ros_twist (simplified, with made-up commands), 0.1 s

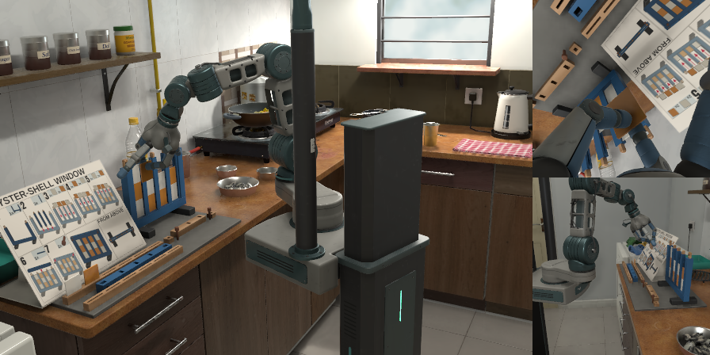R 459 280 1073, 47 17 -87, 82 29 50, 0, tips 0 5 148, 126 0 136, 0 19 158, -127 0 135. Base. Camera -1015 1099 1548, 73 -62 -30, -66 -75 -4

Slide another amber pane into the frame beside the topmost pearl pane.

twist: {linear: {x: 0.140, y: -0.170, z: 0.088}, angular: {x: 0.00, y: 0.00, z: 0.00}}
gripper: {position: 0.000}
thumb: {thumb_x: 0.000, thumb_y: 0.000, thumb_z: 0.000}
index: {index_x: 0.000, index_y: 0.000, index_z: 0.000}
middle: {middle_x: 0.000, middle_y: 0.000, middle_z: 0.000}
ring: {ring_x: 0.000, ring_y: 0.000, ring_z: 0.000}
cmd_vel: {linear: {x: 0.000, y: 0.000}, angular: {z: 0.00}}
